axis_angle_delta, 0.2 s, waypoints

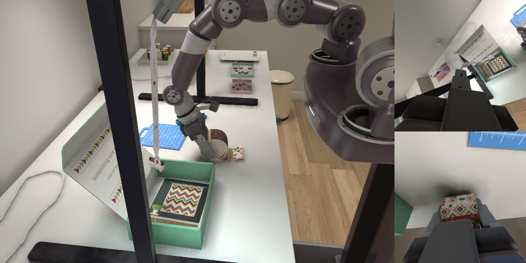R 411 -87 772, -46 -6 -88, 13 -99 0, 67. L 472 157 1237, 61 17 -77, -62 -49 -61, 2. Camera 318 764 1362, 13 -84 -53, -99 -14 -2

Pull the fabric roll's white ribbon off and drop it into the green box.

right position: 0.0 0.0 0.1; rotation: 0.98 0.16 0.08 0.1; gripper: 5.4
left position: 0.0 0.0 0.1; rotation: -0.18 -0.98 -0.01 0.3; gripper: 0.0
